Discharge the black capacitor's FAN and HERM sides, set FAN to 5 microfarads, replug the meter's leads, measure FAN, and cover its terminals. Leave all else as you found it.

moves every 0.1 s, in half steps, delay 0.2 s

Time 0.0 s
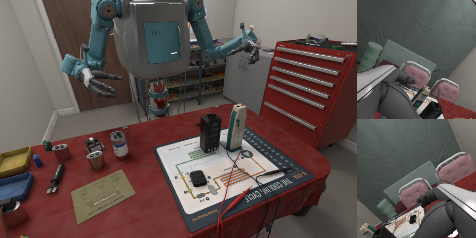C530 R440554409596528506503511401096t515488623i521606624m504606625e384555501 L567544463421531447442493581096t515512623i521394624m504394625e550558560

hold
R498508480502506507500t500506501i500494501m500494500
R492520452507518517500t500511501i500489501m500488500
R486528435510526524500t500511501i500488501m500488500
R481530432510528528500t500512500i500488500m500488500
R478528435510526528500t500512500i500489500m500488500
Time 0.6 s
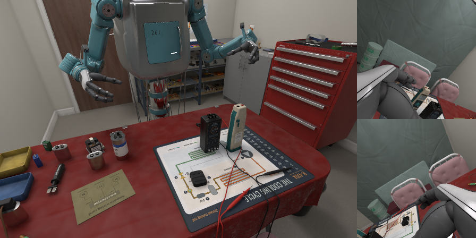C530 R438558400592538497491515402083t515498624i521595626m504596625e384556495 L567544463421531447442493581096t515512623i521394624m504394625e550558560

R475528438508528528500t500512500i500489500m500488500
R472530441508528528500t500513500i500489500m500488500
R468528446508528528500t500511500i500489500m500488500
R467530450510528528500t500510500i500495500m500495500
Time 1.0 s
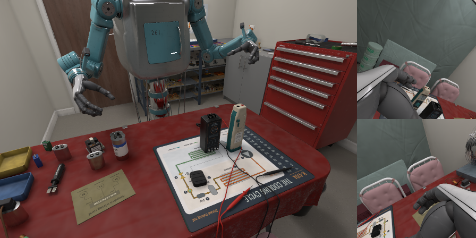C530 R433564388583554484471518406058t515510624i521583626m504584625e385557488 L567544463421531447442493581096t515512623i521394624m504394625e550558560

R464530452510528528500t500502500i500494500m500495500
R463530455511526526500t500502500m500497500
R462530461509526526500t500502500m500498500
R460530465508528528500t501513498i500492498m500495499
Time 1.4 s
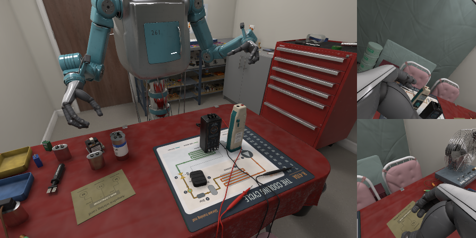C530 R424572376564573474447517417039t515519624i521573626m504574625e391559476 L567544463421531447442493581096t515512623i521394624m504394625e550558560

R459530469510528528500t500502500i500498500m500499500
R459530471510526528500i500502500
R458530473510526528500
R459530477508528528500
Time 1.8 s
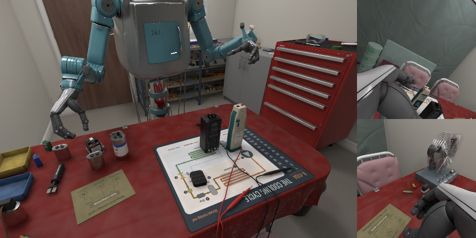C530 R414579369542585469429510431031t515524624i521570625m504571625e395559469 L567544463421531447442493581096t515512623i521394624m504394625e550558560

R460530482508528528500
R460528486511526526500t500499500
R460524488511526526500
R461522490510526528500
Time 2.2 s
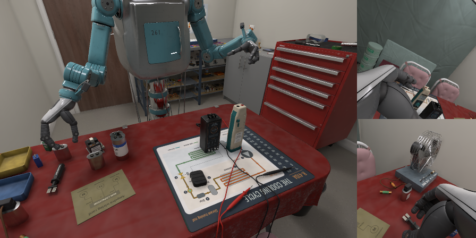C530 R404586364518594470415499447035t515522624i521573625m504572625e400558462 L567544463421531447442493581096t515512623i521394624m504394625e550558560

R462520495508528528500
R465524498509528526500
R469532499511526526500
R470540501511526526500
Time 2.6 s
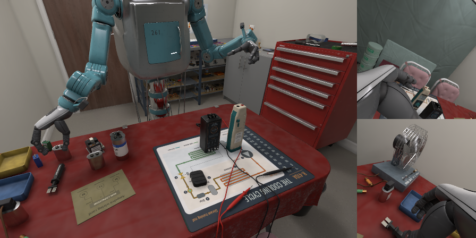C530 R396590363496597475408486462036t515521624i521573625m504572625e403557457 L567544463421531447442493581096t515512623i521394624m504394625e550558560

R474546505510526528500
R484534504506520521500
R493514502
hold
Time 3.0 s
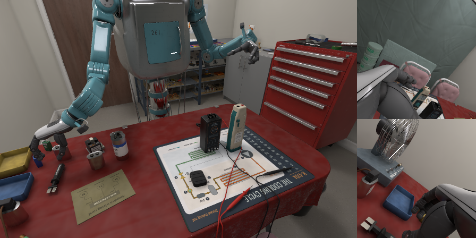C530 R389599364473595486407471478036t515521624i521573625m504572625e409554450 L567544463421531447442493581096t515512623i521394624m504394625e550558560

hold
R500508500
R499546504502496501500
R496580507500494500500
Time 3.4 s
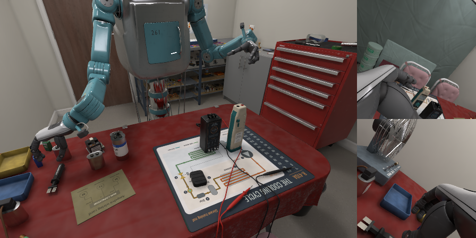C530 R388600365472595486407469480036t515521624i521573625m504572625e410553448 L567544463421531447442493581096t515512623i521394624m504394625e550558560

R496572505500496500500
R499544502
R502528501
R502524501
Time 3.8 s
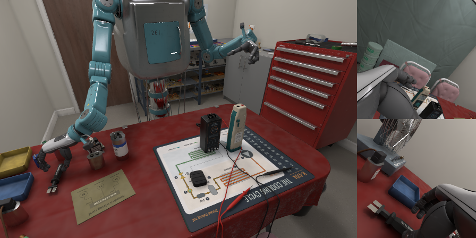C530 R387614365472595486408469477036t515521624i521573625m504572625e412553447 L567544463421531447442493581096t515512623i521394624m504394625e550558560

R501514498
hold
R498506501
R498506501
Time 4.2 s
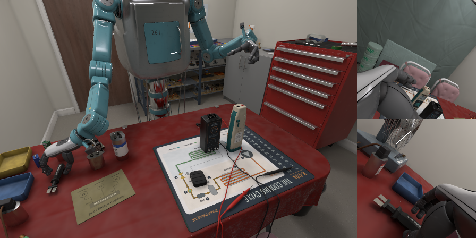C530 R388616365472595486408469477035t514523624i521573625m504572625e413552445 L567544463421531447442493581096t515512623i521394624m504394625e550558560

Rt501501500i500497500m500497500
Rt501504500i500495500m500495500
Rm500495500
Ri500495500m500495500
Rt500503500i500495500m500495500
Ri500495500m500495500
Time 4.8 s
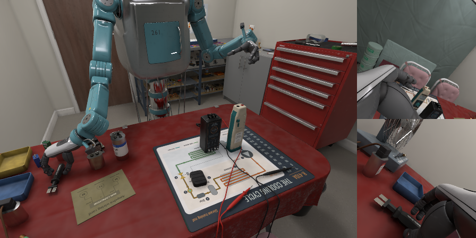C530 R388616365472595486408469477028t515525624i521568625m504568625e413552446 L567544463421531447442493581096t515512623i521394624m504394625e550558560

Rt500503501i500495500m500495500
Rt500503501i500495500m500495500
Rt500498500i500495500m500499500
Rt500501499i500499499m500498499
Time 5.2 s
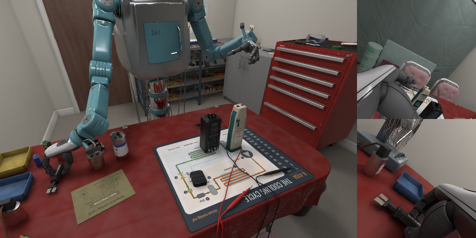C530 R388617365472595486408469477019t515528624i521562625m504562626e413552446 L567544463421531447442493581096t515512623i521394624m504394625e550558560

Rt501509497i500496498m500497498
Rt501516496i499492497m500495498
Rt502520494i499489496m500493497
R499494502t501518495
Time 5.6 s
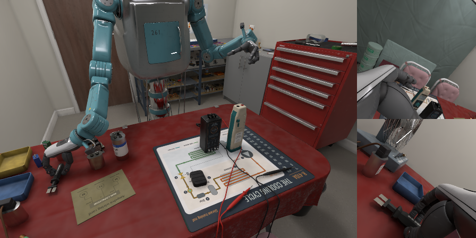C530 R388617365472595486408469477018t515528624i521561625m504561625e413552445 L567544463421531447442493581096t515512623i521394624m504394625e550558560

R499486502
R498474499
R498470499
R501480498
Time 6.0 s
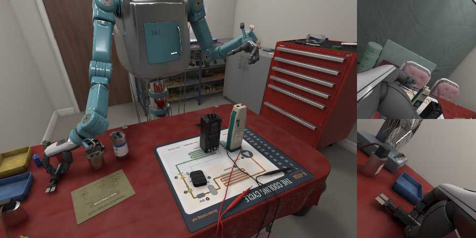C530 R388615366472595486408469477015t515530624i521560625m504561625e412553447 L567544463421531447442493581096t515512623i521394624m504394625e550558560

hold
hold
hold
R508456502503492505500
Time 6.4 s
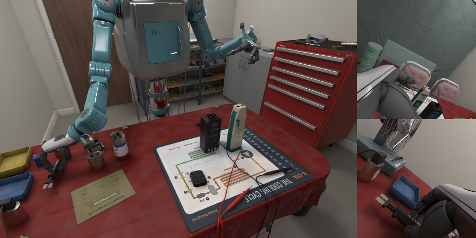C530 R388611365472595486408469477015t515530624i521560625m504561625e412553448 L567544463421531447442493581096t515512623i521394624m504394625e550558560

R515412505506486508500e469512526
R524398509509480513500e468508522
R531408509511474518500
R538422507511470520500
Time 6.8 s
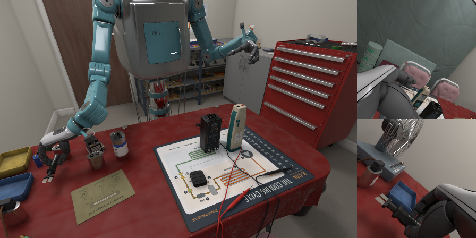C530 R390599366469594486411466470015t515530624i521560625m504561625e407555452 L567544463421531447442493581096t515512623i521394624m504394625e550558560

R539438508513470521500
R541452508513470521500
R544464507510470522500
R546474506510470522500
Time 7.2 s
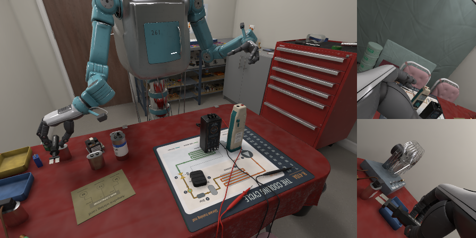C530 R398584368458590486425458449015t515530624i521560625m504561625e404555454 L567544463421531447442493581096t515512623i521394624m504394625e550558560

R549482504510470522500
R551486505508470521500
R553486505508468521500
R555484504508468523500
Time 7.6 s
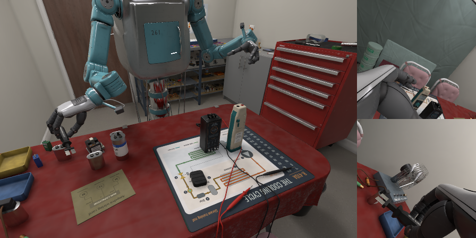C530 R407578369448583482447452430015t515530624i521560625m504561625e403556455 L567544463421531447442493581096t515512623i521394624m504394625e550558560

R557482505506470523500
R560478503506470523500e498494491
R561476506506470523500e497494489
R563476506504470522500
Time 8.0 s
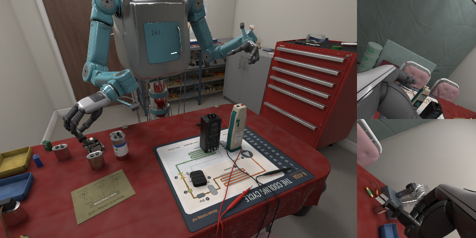C530 R418575369440576475470449419015t515530624i521560625m504561625e403556454 L567544463421531447442493581096t515512623i521394624m504394625e550558560

R567476508504468522500
R569476508503468524500
R570478511503470524500t500517495
R572478509501470523500
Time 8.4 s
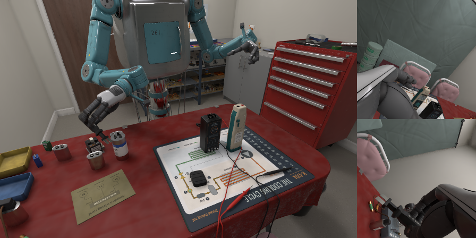C530 R433568370435565461502450414015t515530624i521560625m504561625e404555452 L567544463421531447442493581096t515512623i521394624m504394625e550558560

R574478512501470523500
R575478514499468523500
R576478517499468523500e515494486
R578478517499470523500
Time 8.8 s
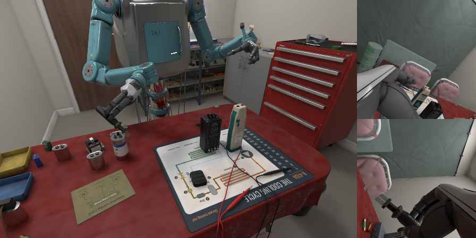C530 R447564372434555449526453416015t515530624i521560625m504561625e407554450 L567544463421531447442493581096t515512623i521394624m504394625e550558560

R582480519499470523500
R583482523497468522500
R582482525497468522500
R584482527497470524500
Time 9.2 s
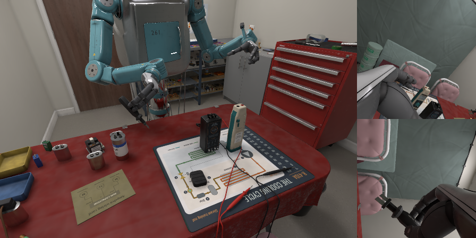C530 R464559375439543434553460425015t515530624i521560625m504561625e412553448 L567544463421531447442493581096t515512623i521394624m504394625e550558560

R584484527495470524500e529492488
R587488530496468522500e529492488
R586492532496468522500e532492491
R587496537493468523500e533494495
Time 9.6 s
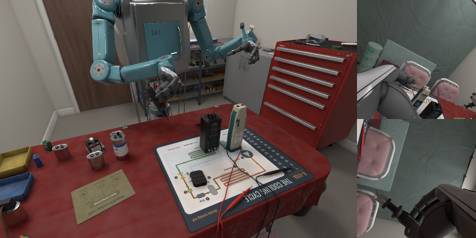C530 R485554380451530418577471443015t515530624i521560625m504561625e420552445 L567544463421531447442493581096t515512623i521394624m504394625e550558560

R586498541493468523500e535494496
R587500543493468523500e536494498
R587502543492468520500e536492498
R584508546492470520500e535492500
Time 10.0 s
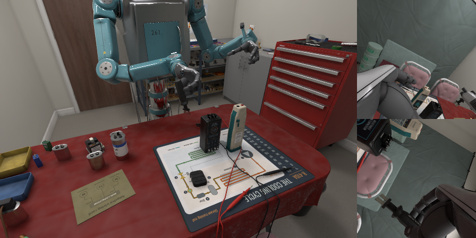C530 R502553387465520409590482461015t515530624i521560625m504561625e425551444 L567544463421531447442493581096t515512623i521394624m504394625e550558560

R580514547492470520500
R564518538493476517500
R544518528495484511500
R523512515
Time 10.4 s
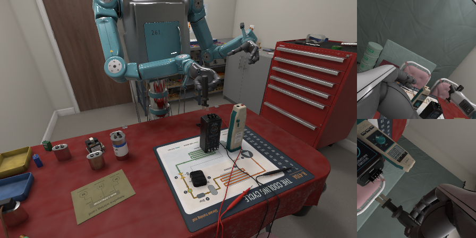C530 R522554396484510402599495484015t515530624i521560625m504561625e434550445 L567544463421531447442493581096t515512623i521394624m504394625e549558560

R507504504500496500500
hold
hold
R496510499496496501500
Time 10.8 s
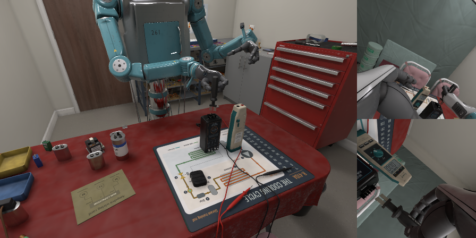C530 R528557400491507401600500491015t515530624i521560625m504561625e436549446 L567544463421531447442493581096t515512623i521394624m504394625e549558560

R496518501494494500500
R496518501
R500512500
R500510500
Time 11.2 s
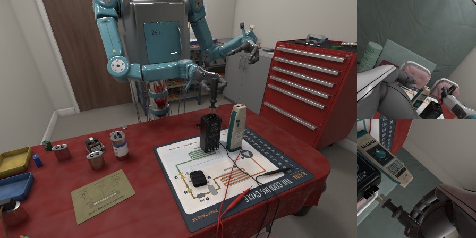C530 R528559400494504400600500494015t515530624i521560625m504561625e435550446 L567544463421531447442493581096t515512623i521394624m504394625e549558560

R500508500
hold
R500506500
hold
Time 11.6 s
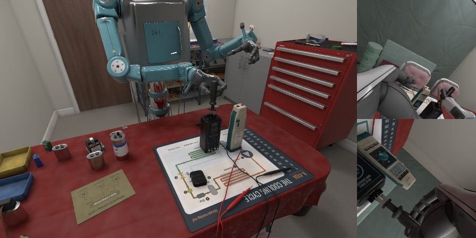C530 R528561400494504400600500494015t514530624i520560625m504561625e435550446 L567544463421531447442493581096t515512623i521394624m504394625e549558560

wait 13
R498504499
hold
hold
hold
hold
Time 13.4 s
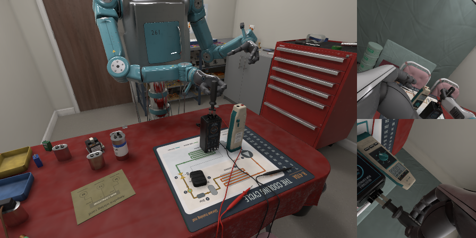C530 R527561400494504400600499494015t514530624i520560625m504561625e435550446 L567544463421531447442493581096t515512623i521394624m504394625e549558560

hold
R498504499
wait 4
R498504499
hold
hold
hold
R498504501
hold
hold
R496504499
Rt503517495
hold
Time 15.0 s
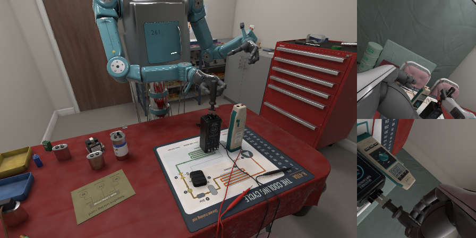C530 R527561400494504400600499494015t514530624i520560625m504561625e434550446 L567544463421531447442493581096t515512623i521394624m504394625e549558560

hold
hold
R498494499
R501486498501498504500
R509486490502492513500
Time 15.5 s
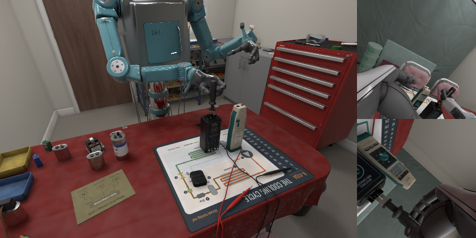C530 R527561400494504400600499494015t515530624i520560625m504561625e434550446 L567544463421531447442493581096t515512623i521394624m504394625e549558560

R517494484508484523500
R522498482508478528500
R522498484509478526500
R514500489506488516500
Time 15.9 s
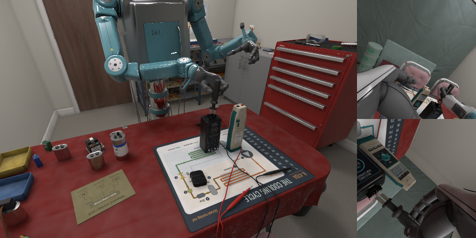C530 R530559398502507400599512503015t515530624i521560625m504561625e434548443 L567544463421531447442493581096t515512623i521394624m504394625e549558560

hold
R502500501502498501500
R500500500t500517494
R498500499500500500500
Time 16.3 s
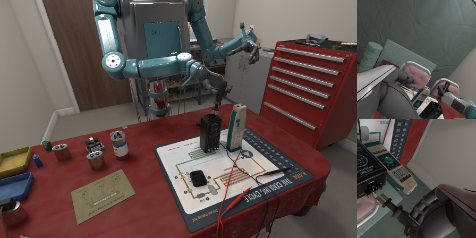C530 R533559396509512401597521511015t515530624i521560625m504561625e434544438 L567544463421531447442493581096t515512623i521394624m504394625e549558560

hold
R498502499
R496506501
R496508501
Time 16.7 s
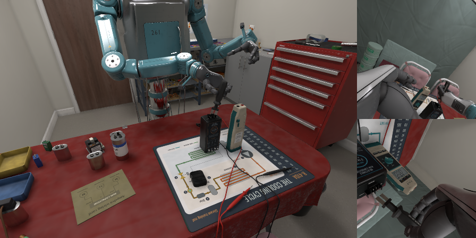C530 R532559396509512401597521511015t515530624i521560625m504561625e434544438 L567544463421531447442493581096t515512623i521394624m504394625e549558560

R498508501
R498508499
R498506499
R498504499e499496496
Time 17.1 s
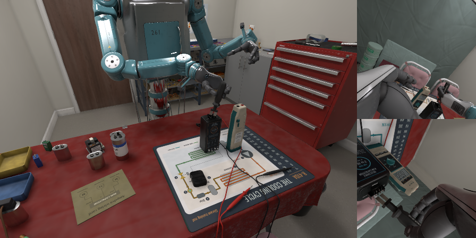C530 R532561396509512401597521511015t515530624i521560625m504561625e433545438 L567544463421531447442493581096t515512623i521394624m504394625e549558560

R498504501500498500500
R498504501500488500500
R495504503500476500500
R493504504500470500500
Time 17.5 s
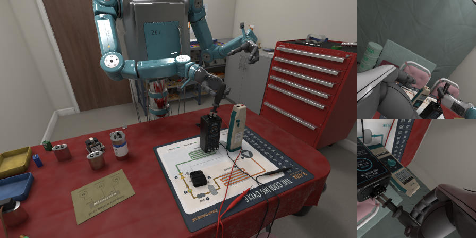C530 R531561396511511401597521513015t514530624i520560625m504561625e432544438 L567544463421531447442493581096t515512623i521394624m504394625e549557560

R493502504500468500500
R493502502501472502500
R496502501501478502500
R496502501500486500500
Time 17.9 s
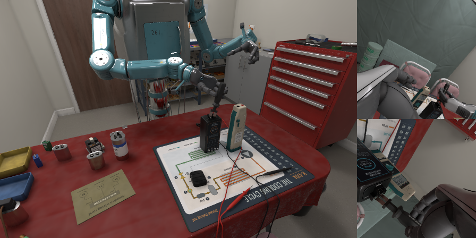C530 R531561397531511406592521533015t514530624i520560625m504561625e424542433 L567544463421531447442493581096t515512623i521394624m504394625e549557560

R496502499500492500500
R498502499500496500500
R500502500500498500500
hold
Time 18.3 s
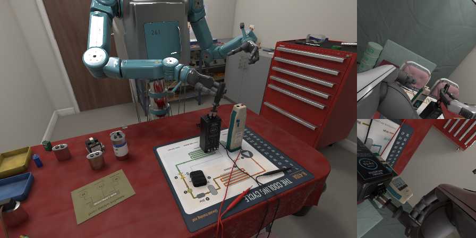C530 R531561398540511409588521542015t514530624i520560625m504561625e420539430 L567544463421531447442493581096t515512623i521394624m504394625e549558560

hold
R499502498500498500500
hold
hold
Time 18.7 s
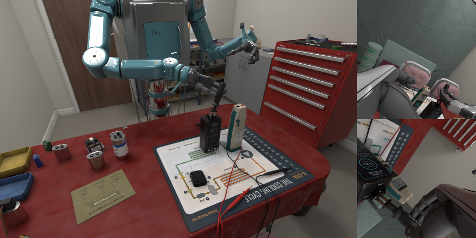C530 R531561398541511410588521543015t514530624i520560625m504561625e419539430 L567544463421531447442493581096t515512623i521394624m504394625e549557560

hold
hold
R498502499500498500500
hold
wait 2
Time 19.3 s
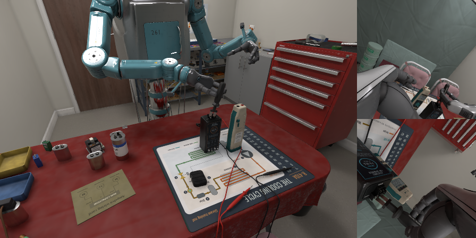C530 R531561398543511410587521544015t514530624i520560625m504561625e419539430 L567544463421531447442493581096t515512623i521394624m504394625e549557560

hold
R500502500502498501500
hold
Rt502517496m501492497
hold
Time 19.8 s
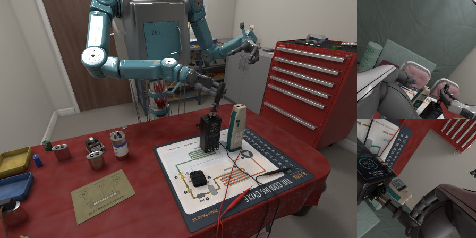C530 R531561398543512411587521545015t514530624i520560625m504561625e419538429 L567544463421531447442493581096t515512623i521394624m504394625e549557560

R498502499
R498502499499498502500
hold
hold
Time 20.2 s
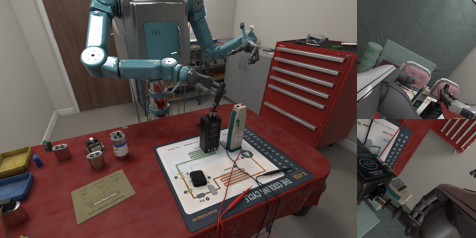C530 R531561398544512411586521546015t514530624i520560625m504561626e418538429 L567544463421531447442493581096t515512623i521394624m504394625e549557560

hold
R500502500500498500500
hold
hold
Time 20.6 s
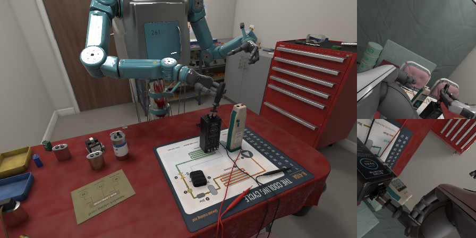C530 R531561398545511411586521546015t514530624i520560625m504561626e418538429 L567544463421531447442493581096t515512623i521394624m504394625e549557560

R498502499
Rt503517494
hold
R498502499500498500500
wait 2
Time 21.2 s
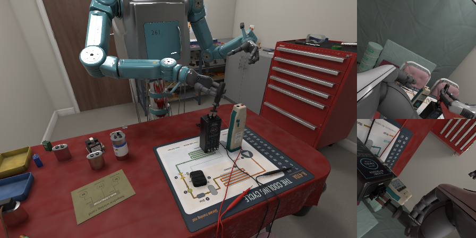C530 R531561398545511412586521547015t515530624i520560625m504561626e418537429 L567544463421531447442493581096t515512623i521394624m504394625e549557560

hold
hold
R501504498502498501500
hold
hold
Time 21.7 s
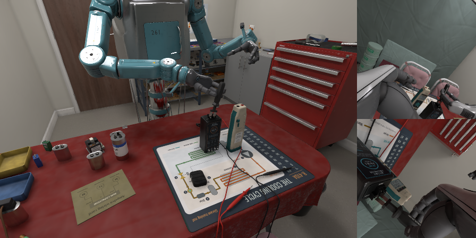C530 R531561398547511412585521548015t515530624i520560625m504561626e417537429 L567544463421531447442493581096t515512623i521394624m504394625e549557560

R498502499500500500500
hold
R498502499500498500500
hold
hold
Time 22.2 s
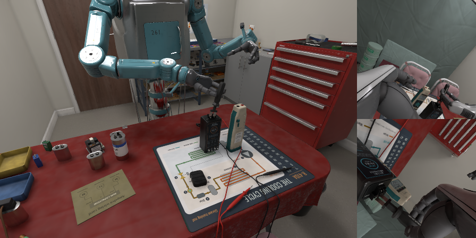C530 R531561398547511413585521549015t514530624i520560625m504561626e417537428 L567544463421531447442493581096t515512623i521394624m504394625e549557560

hold
hold
R500502500500498500500
hold
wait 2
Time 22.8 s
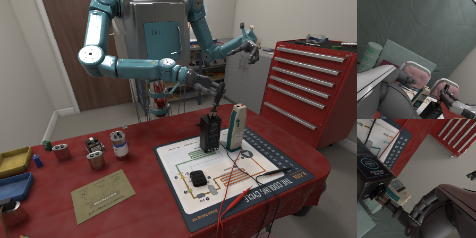C530 R531561398548511413584521550015t514530624i520560625m504561626e417537428 L567544463421531447442493581096t515512623i521394624m504394625e549557560

hold
R497486497
R492470491503504497500
R478464475505514489500
R460470459509524484500
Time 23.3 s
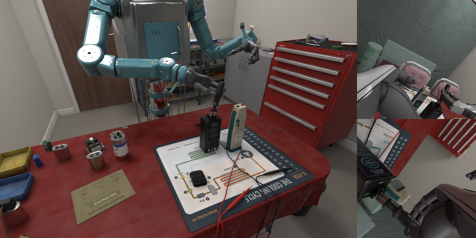C530 R530558397548512413585520549015t516530624i521560625m504561625e416535427 L567544463421531447442493581096t515512623i521394624m504394625e549558560

R450480451510530480500
R447488448510532480500e474526524
R444494452510532480500e476524524
R443498454508530480500e477526528
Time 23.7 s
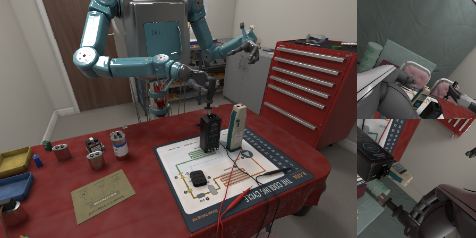C530 R521554389534513407594507535015t516530624i521560625m504561625e412538430 L567544463421531447442493581096t515512623i521394624m504394625e549557560

R441500453509530478500e480526532
R439502454509532478500e483524530
R436502456508532480500
R433506459506532479500
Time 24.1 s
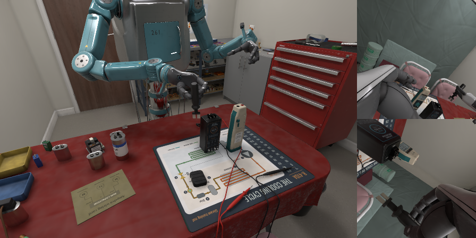C530 R507554378514516402599490513015t516530624i521560625m504561625e406543435 L567543463421531447442493581096t515512623i521394624m504394625e550558560

R432508461506532479500
R432512463506532479500
R431512465506530479500
R429514466506530479500t500517495e488512519
